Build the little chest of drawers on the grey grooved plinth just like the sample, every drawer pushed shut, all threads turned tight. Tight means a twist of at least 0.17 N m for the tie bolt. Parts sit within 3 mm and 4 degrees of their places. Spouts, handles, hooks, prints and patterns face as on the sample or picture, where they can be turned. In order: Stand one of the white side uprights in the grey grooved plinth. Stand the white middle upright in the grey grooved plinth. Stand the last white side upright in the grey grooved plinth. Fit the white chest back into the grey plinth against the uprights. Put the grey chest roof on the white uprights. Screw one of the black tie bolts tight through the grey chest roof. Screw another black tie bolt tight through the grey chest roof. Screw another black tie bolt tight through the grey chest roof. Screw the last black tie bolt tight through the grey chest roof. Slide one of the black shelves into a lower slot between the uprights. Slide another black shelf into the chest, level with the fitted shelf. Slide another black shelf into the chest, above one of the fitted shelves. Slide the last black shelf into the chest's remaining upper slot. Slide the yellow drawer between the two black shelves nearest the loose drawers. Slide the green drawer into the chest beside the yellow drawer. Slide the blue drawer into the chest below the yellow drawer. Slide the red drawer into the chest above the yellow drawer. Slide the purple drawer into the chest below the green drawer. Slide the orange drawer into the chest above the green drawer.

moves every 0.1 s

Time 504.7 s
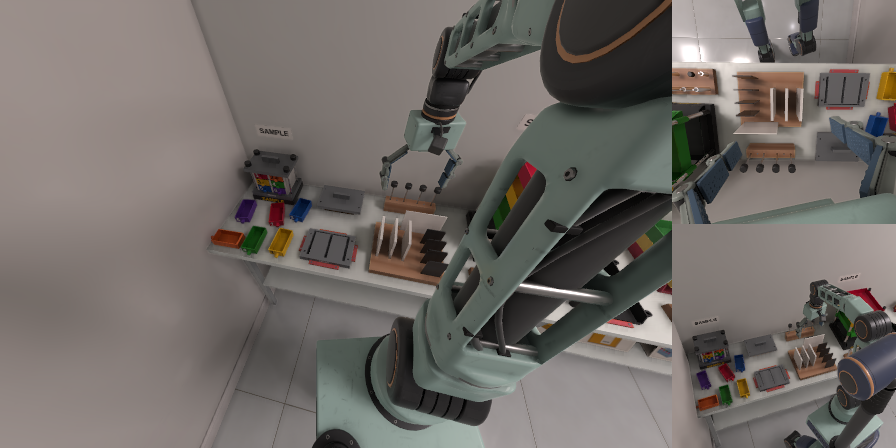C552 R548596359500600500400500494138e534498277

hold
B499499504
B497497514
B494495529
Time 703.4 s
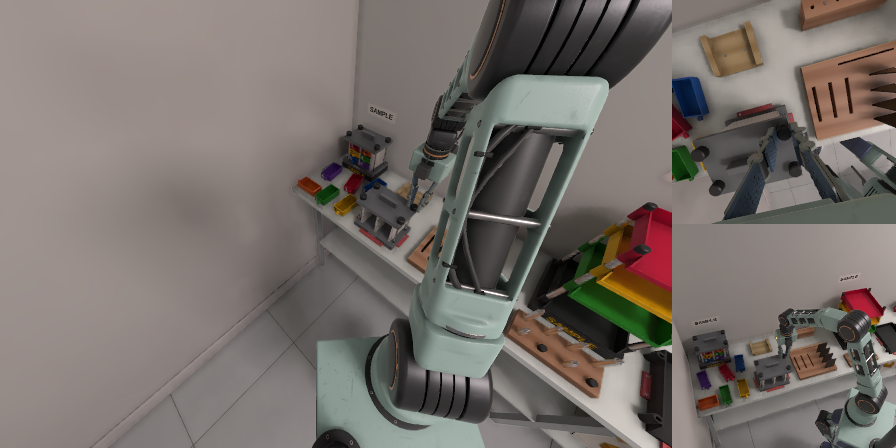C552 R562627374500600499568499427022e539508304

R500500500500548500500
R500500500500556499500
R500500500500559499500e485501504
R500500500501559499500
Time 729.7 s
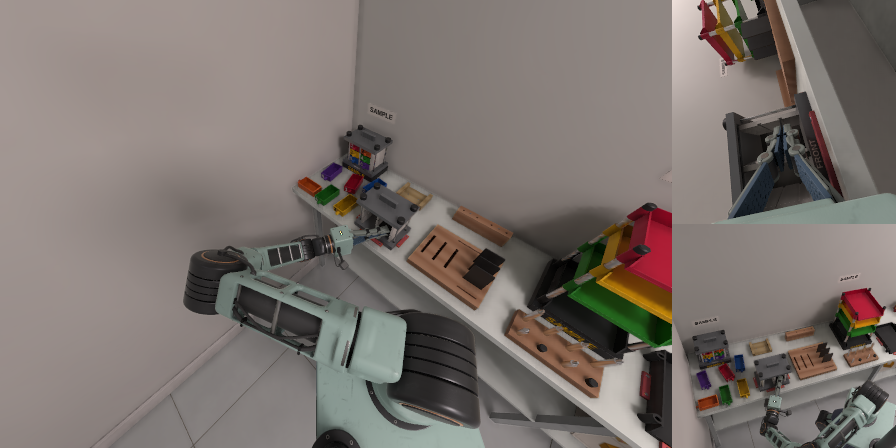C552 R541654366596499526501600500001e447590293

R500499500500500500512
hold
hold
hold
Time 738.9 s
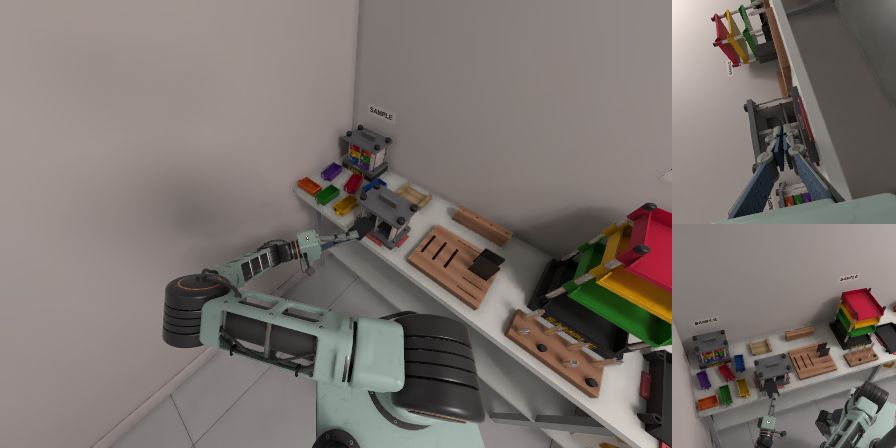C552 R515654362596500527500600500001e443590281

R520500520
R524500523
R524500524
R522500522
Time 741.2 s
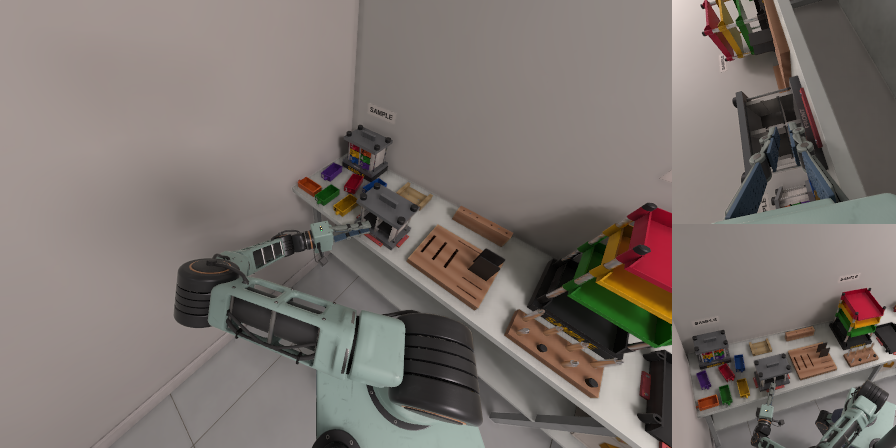C552 R524653367596505527496600496018e444587286

R516479463484501516500
R527475463481501518500
R528476463480501519500
R528475463480501519500
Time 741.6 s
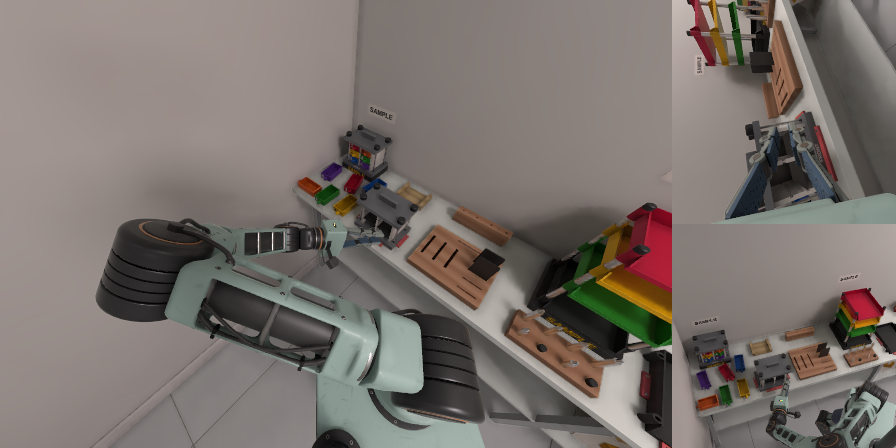C552 R532643351591536522471591470018e451551281

R528475464480501519500
R531477466481501518500
R535478469481502517500
R539482474482501516500
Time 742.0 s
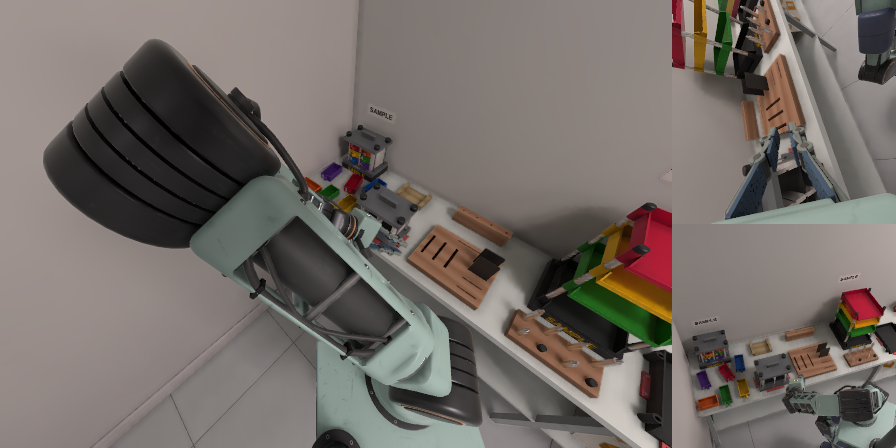C552 R545633336577564507449568447018e479516282

R544485480483501515500
R549490487486501513500
R551493493488500511500e544487509
R551495496489500510500e532495513
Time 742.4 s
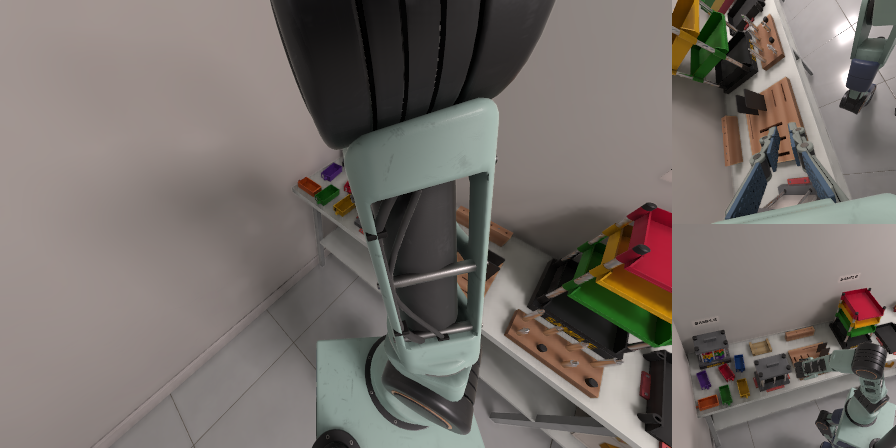C552 R565628329561579491436542435018e506503284

R551495498489500509500
R552496499489499508500
R552497499490499508500
R552497499490500509500
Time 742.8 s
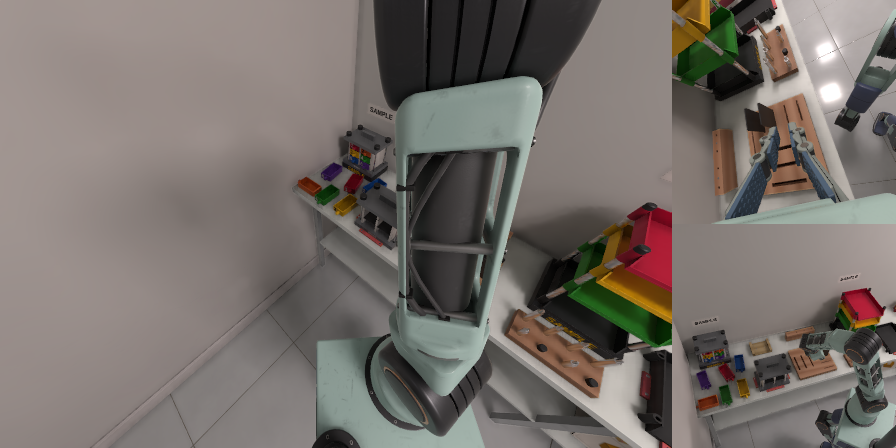C552 R587626329549584478432522430018e518504294

R551497499490500509500
R546500498491499508500
R538503498493499506500
R522508499496499504500
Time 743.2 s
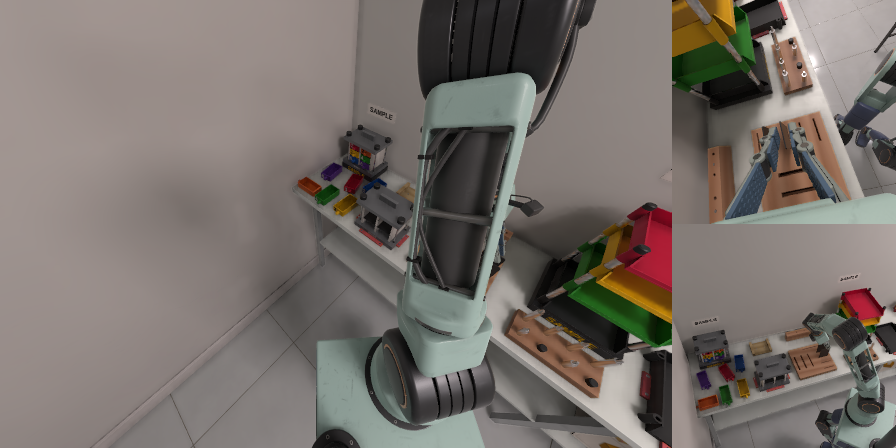C552 R606627328538586467430503429018e529509307

R508511500
R502508500
hold
hold
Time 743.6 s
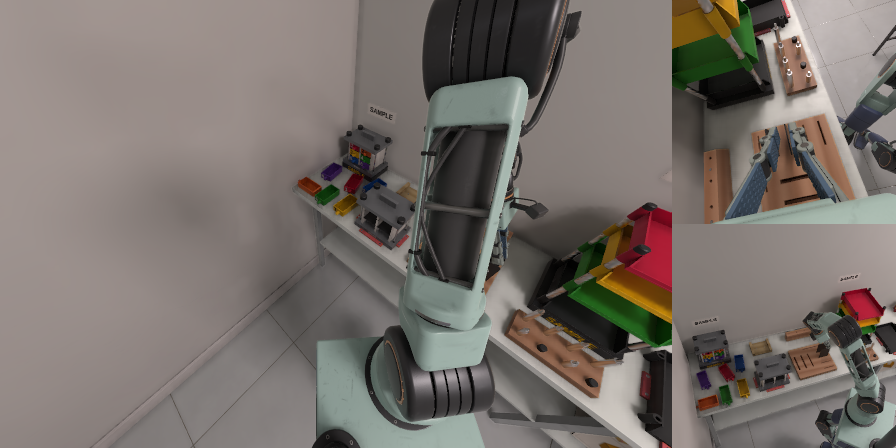C552 R609630328537586466431501428018e531511310

hold
hold
R499506500
R499512500499500500500
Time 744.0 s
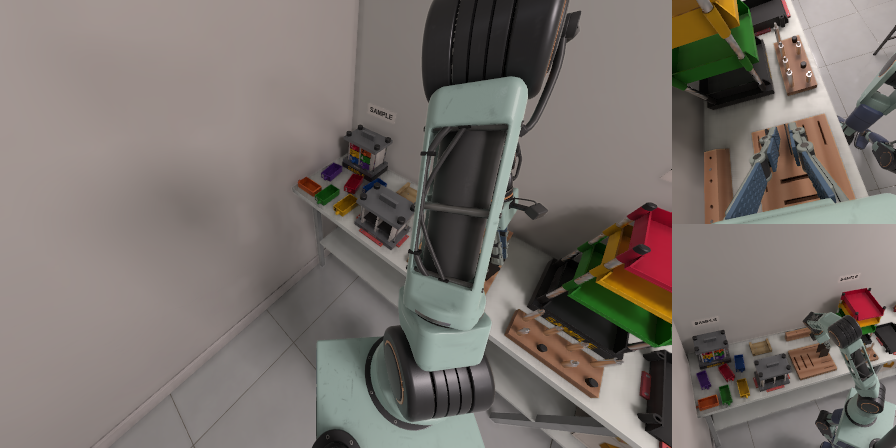C552 R608631329537587466431502428018e531512310

R499518501
R500520501
R500517500
R500513500
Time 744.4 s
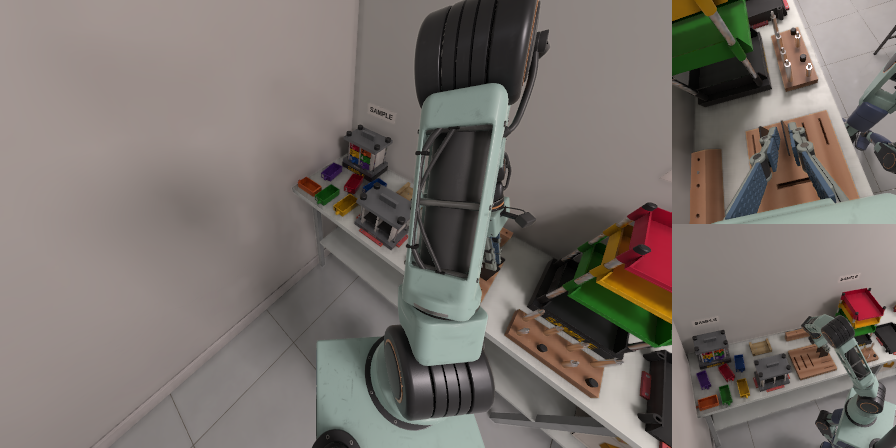C552 R608638328537586465430501428018e532516316

R500507500
hold
hold
hold
R500500500500500500482
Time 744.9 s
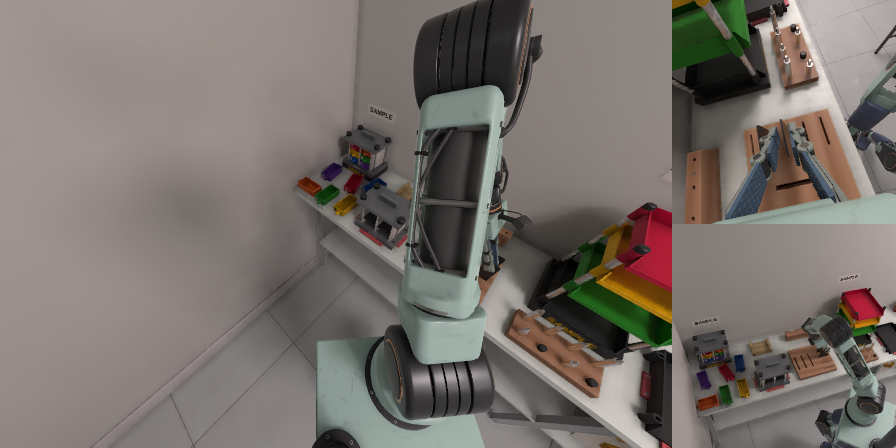C552 R608640329537586465431501428018e532516317

hold
hold
hold
hold
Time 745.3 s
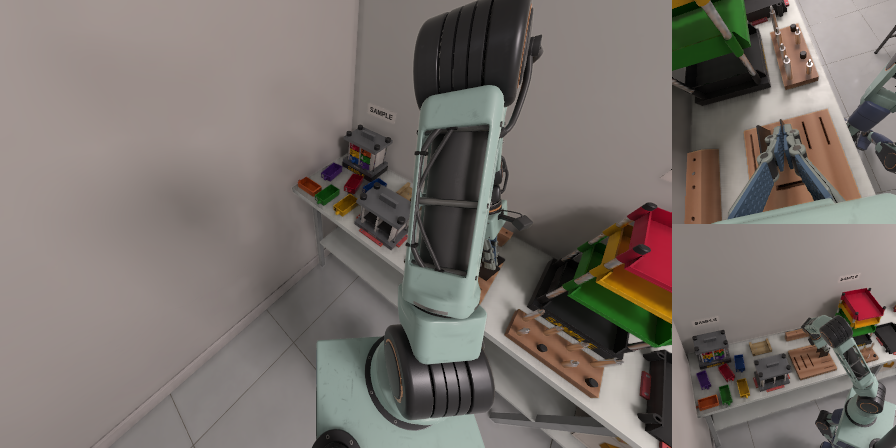C552 R608640328537586465431501428002e532516317

hold
hold
hold
R500495500
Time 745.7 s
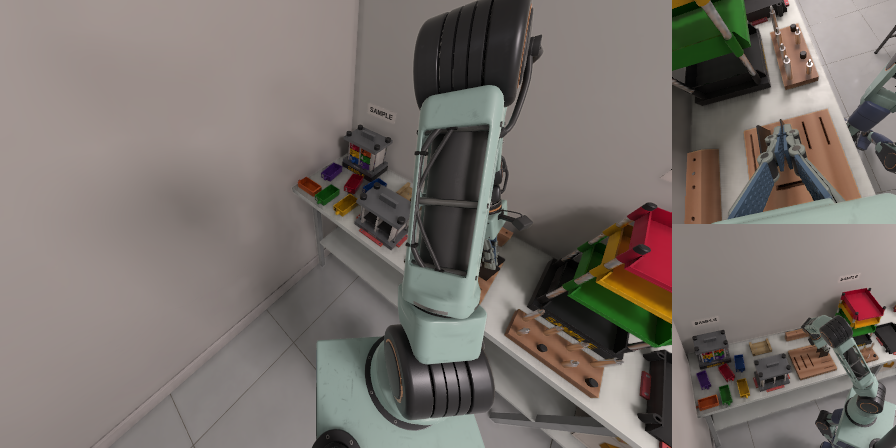C552 R608640328537586465431501428001e532516317

R500486500e495494492
R495477500501500499500
R486471500503500497500
R472476500505500495500
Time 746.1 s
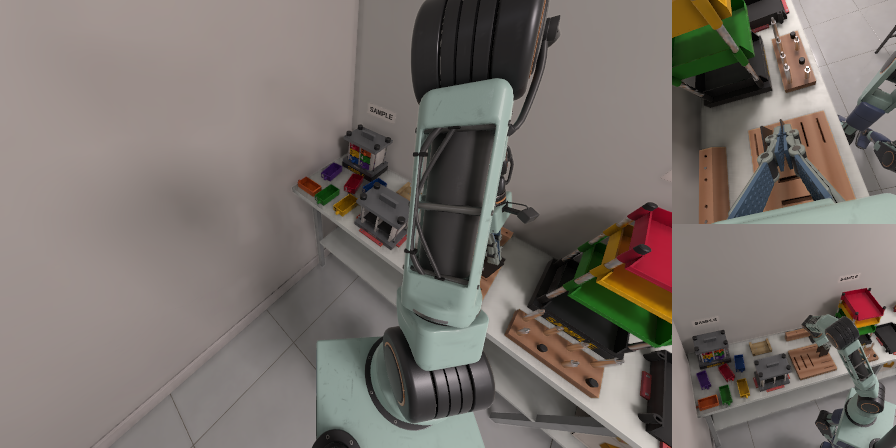C552 R606631329539586468431504428001e528511309

R457489501508500492500
R448499501509500490500
R446502501510500490500
R445502501510501491500e467494471
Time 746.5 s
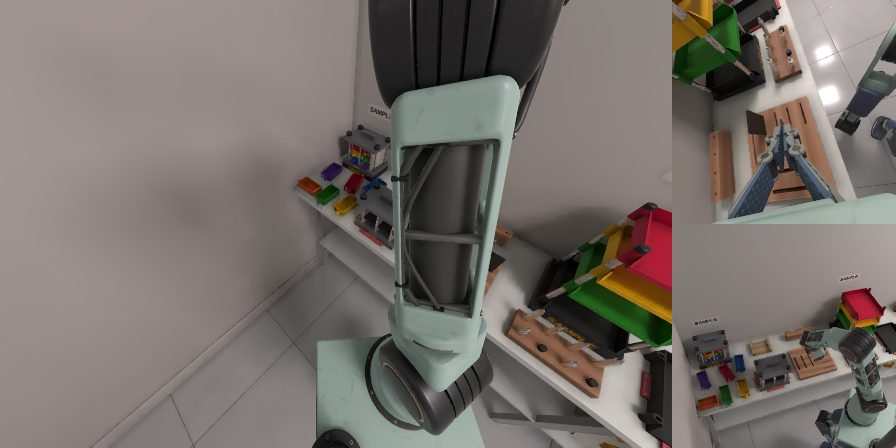C552 R585628329551584480433524429001e515505295

R445502501510501491500
R445502502511500490500
R446502502511500490500
R445502502512500489500
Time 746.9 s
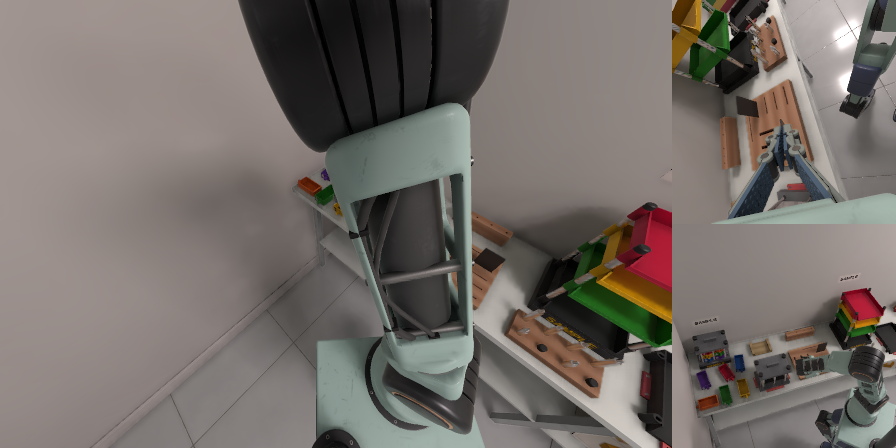C552 R562629329563577493438545435001e500505284

R445503504514500487500
R447504506518500484500e432534474
R449505509521501481500
R454506510522501480500
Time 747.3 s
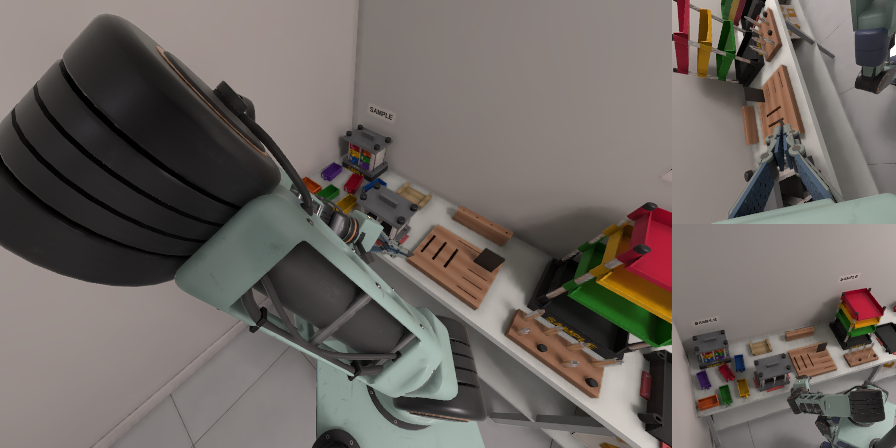C552 R540630332581558510453574451001e472519272

R460507511522500479500
R465507511522500479500
R465508511523500479500
R470508511521500481500
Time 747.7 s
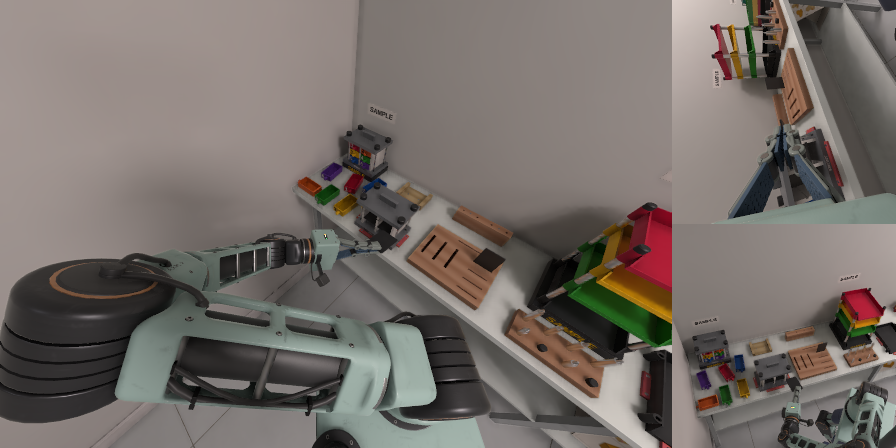C552 R524633336594523524481596480001e448551261

R475508511518500483500
R485509512513500488500
R496510511506500494500
R503508508
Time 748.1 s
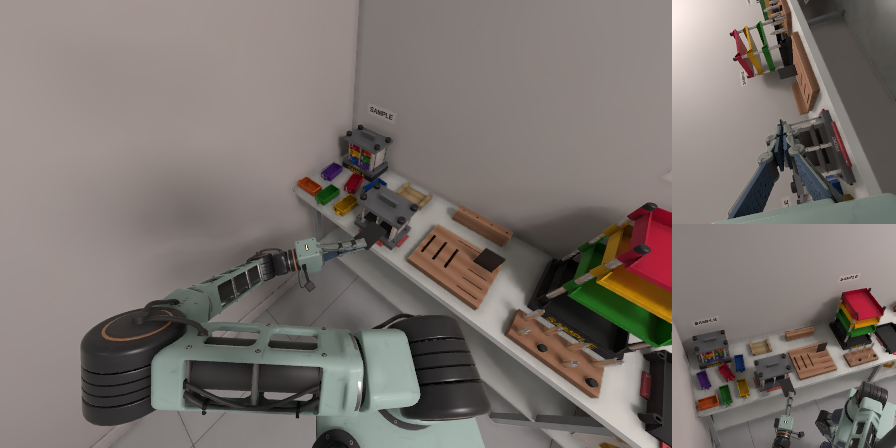C552 R517637341597500526500600499001e442574261

R503504504500499500500
hold
R500499500
hold
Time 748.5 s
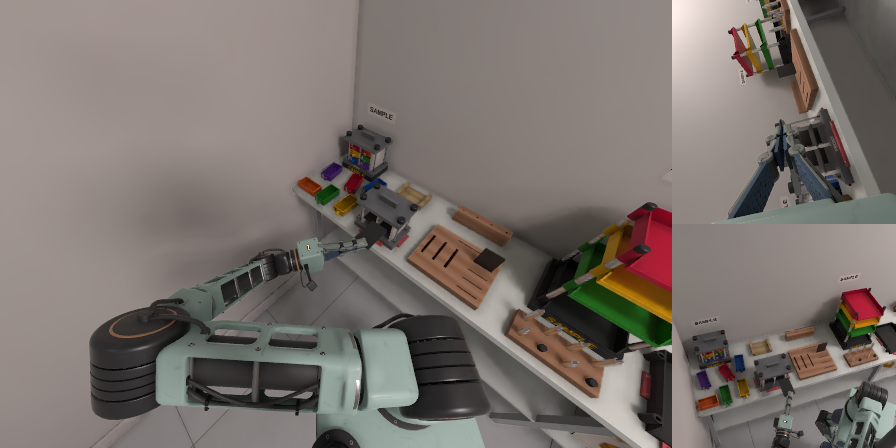C552 R518638342596500527500600500001e441576262

hold
hold
R502507503
R505513506
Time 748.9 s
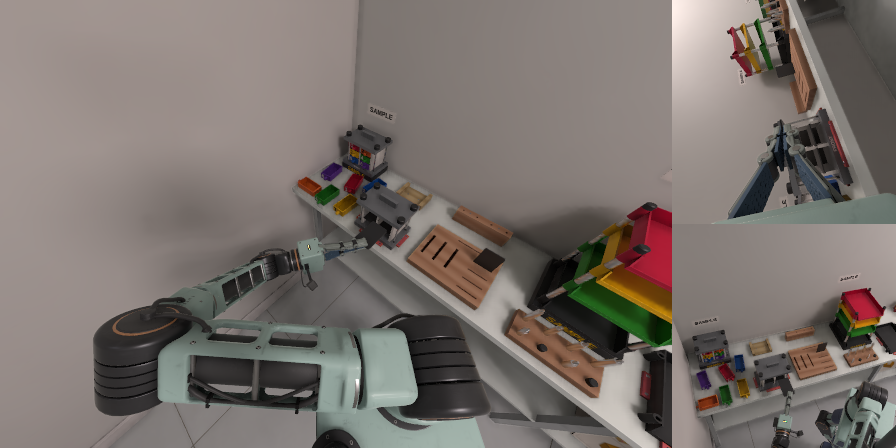C552 R519640343596500526500600499001e441576263

R508517509
R511516512
R510510512
R509503510
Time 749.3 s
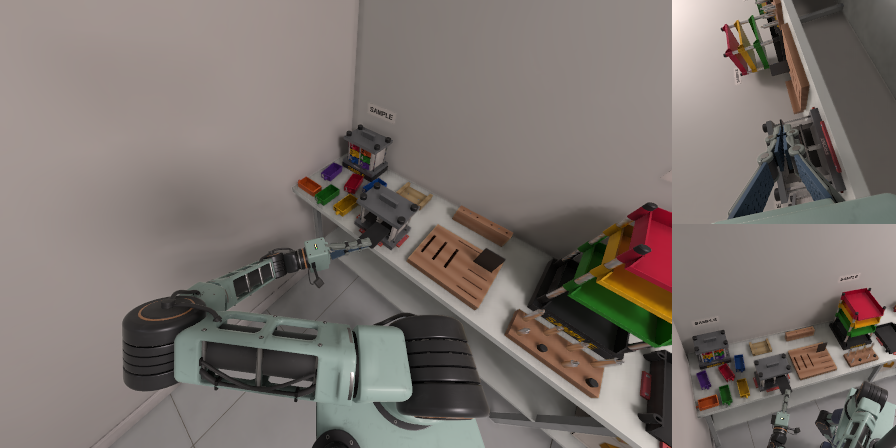C552 R523645347597500526500600499001e441583268

R508500508
R509500509
R515500514
R520500521e502511517
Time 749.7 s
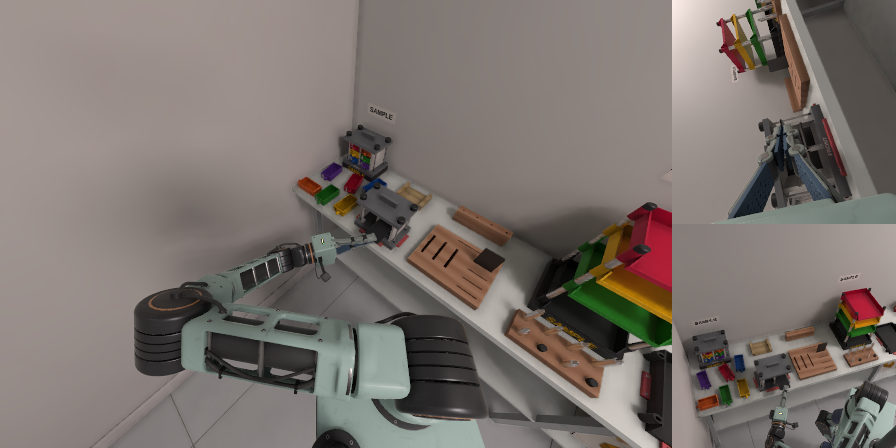C552 R528645353597500526500600499001e441584272

R523499524
R523500524
R521500522
R518500519
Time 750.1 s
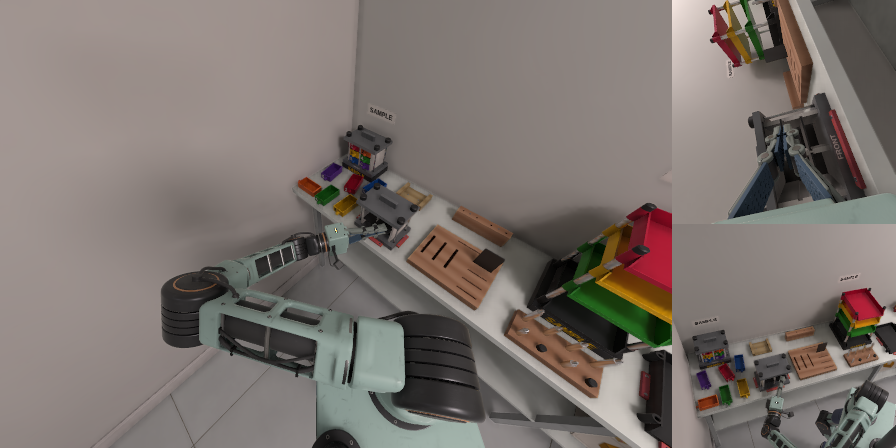C552 R538646363597500526500600499001e443589281

R513500513
R509500509
hold
R501500501
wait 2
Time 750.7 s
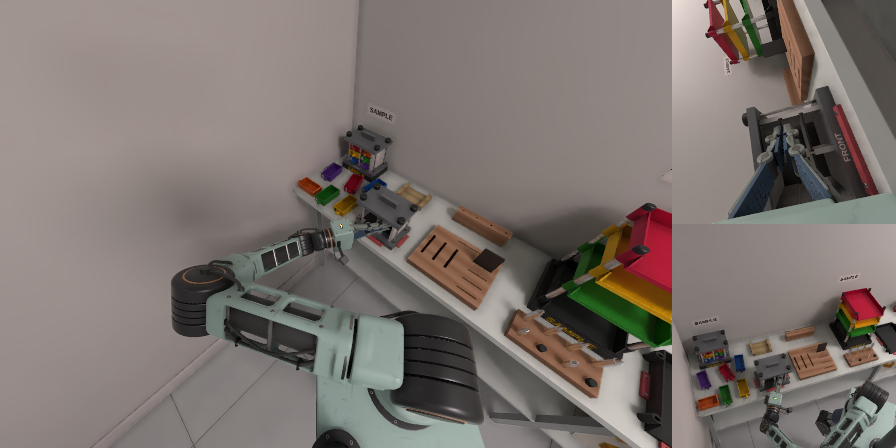C552 R541646366597500526500600499001e444590285

R501500501500500499512
hold
hold
hold
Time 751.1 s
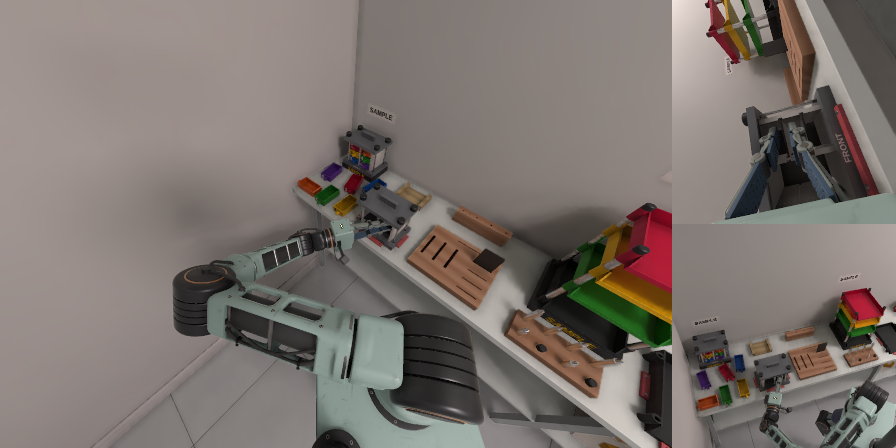C552 R541646366597500526501600499018e444591285

hold
hold
R494500494
R487500486500500501500
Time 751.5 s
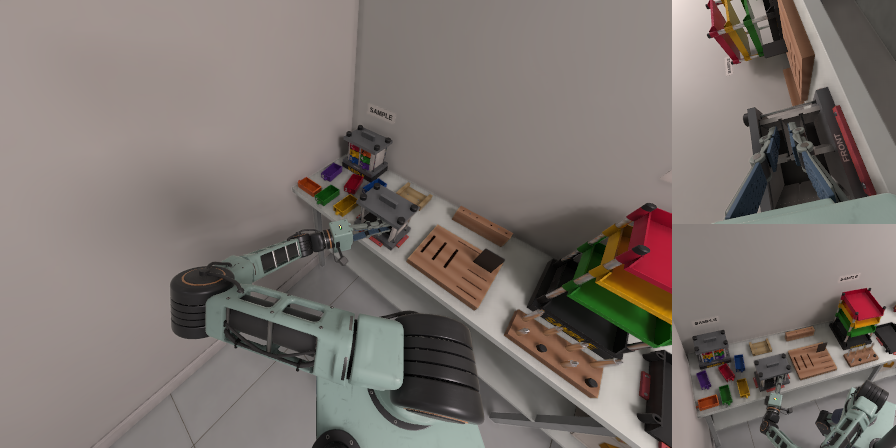C552 R539646364596500526500600499018e444591284

R481498475498500503500
R481495467494500506500
R493489466488500512500
R509484469482501517500
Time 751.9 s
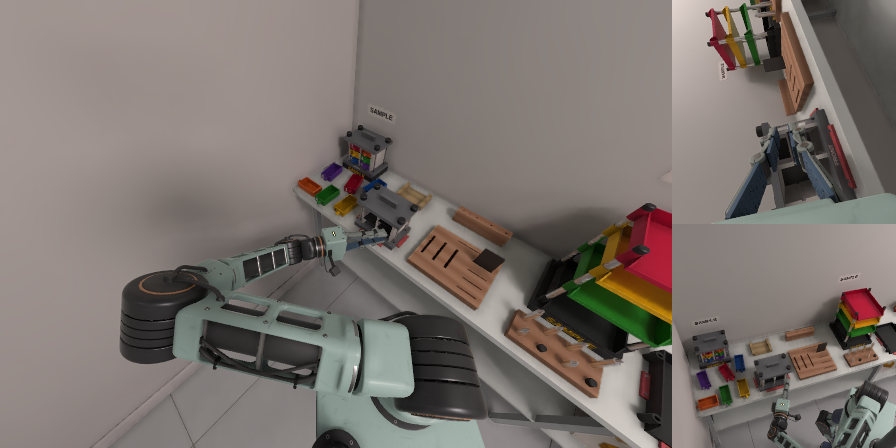C552 R534642351595516526487598487018e443575274

R518482471479501520500
R519482472478501521500
R520481472478501521500
R523482473478501521500
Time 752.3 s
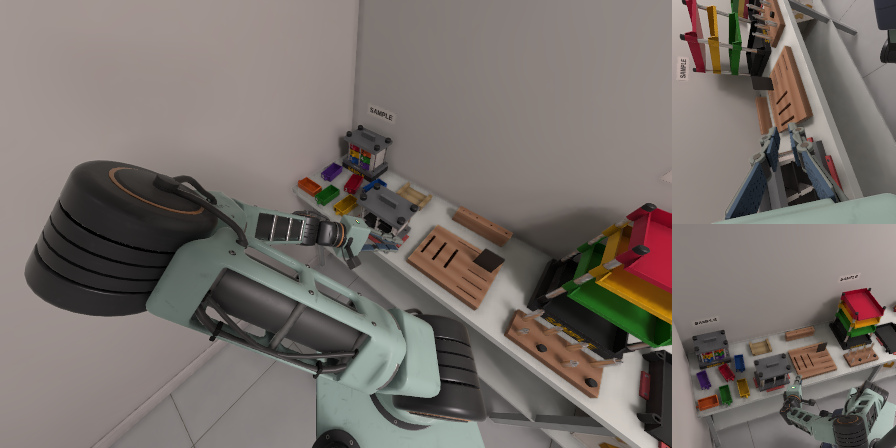C552 R542634339584552515458580457018e459534276

R530484476479501520500
R537485480480501519500
R544488487482501516500
R548492493485501514500
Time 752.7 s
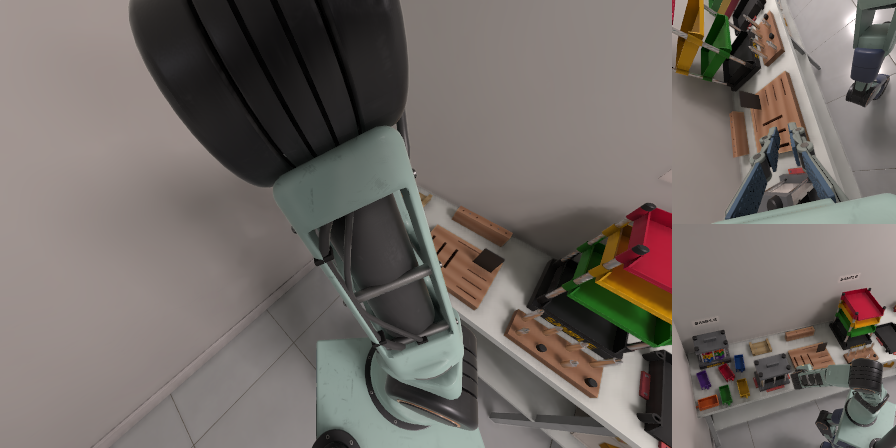C552 R558629331567574496440551438018e493508282

R550495499488500511500
R551496502490500509500
R551496504490499508500
R551497505491499508500
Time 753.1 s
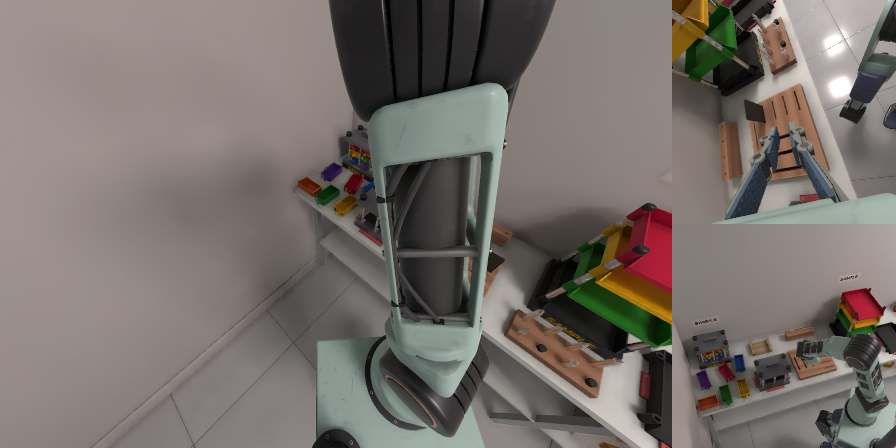C552 R580627332554582484433530432018e511504291

R551497504491500508500
R551497504491500507500
R552497504491499508500e527514531
R551498503491499508500
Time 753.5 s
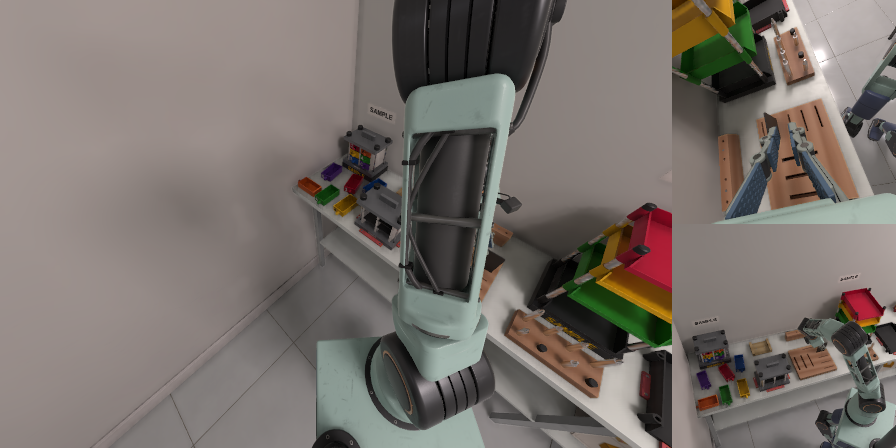C552 R602626334543586472431512429018e523508304

R545501503492499507500
R536504503494499506500
R522508502
R509511500499500501500
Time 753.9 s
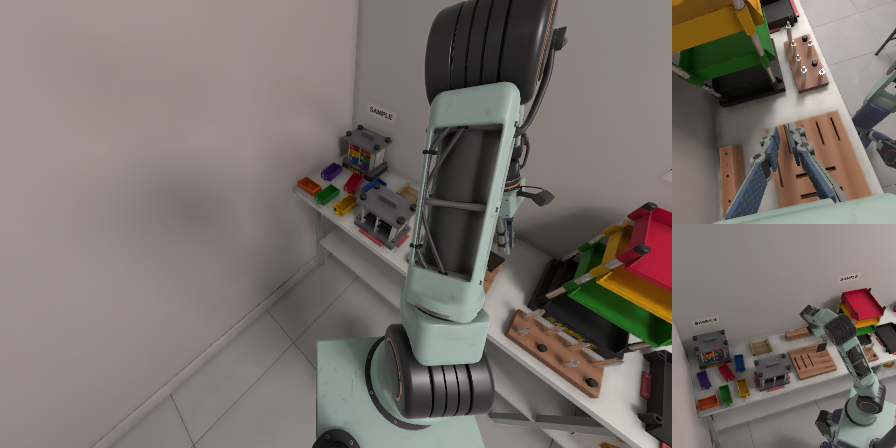C552 R615628335537586466430501428018e534514314

R501507500
hold
hold
hold
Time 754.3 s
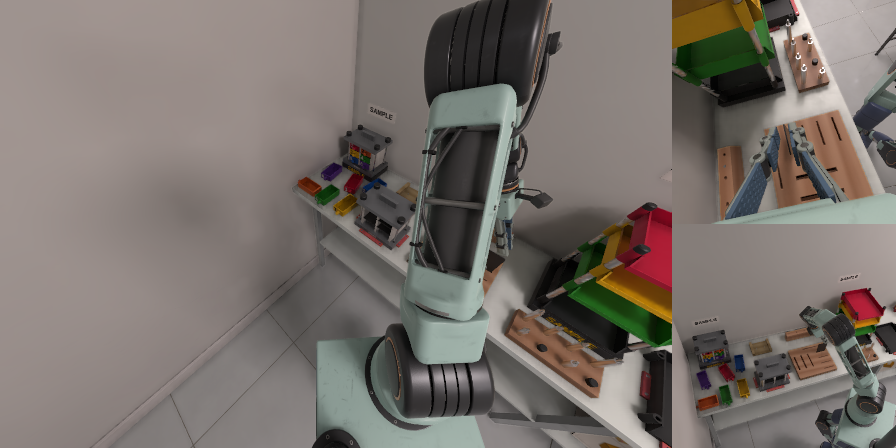C552 R615630335537586465430501428018e535516316

hold
R501506500
R501513501
R501519501
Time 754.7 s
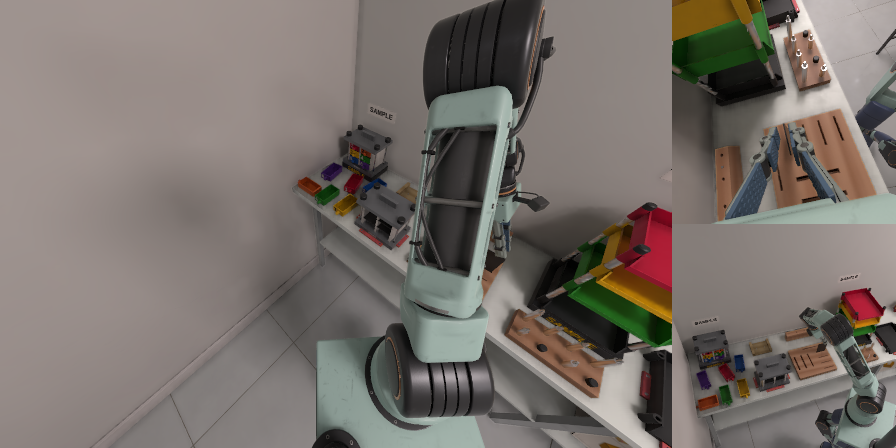C552 R615633336537586465430501428018e535517317

R500520501500499501500
R500517500
R500513500501500500500
R500507500
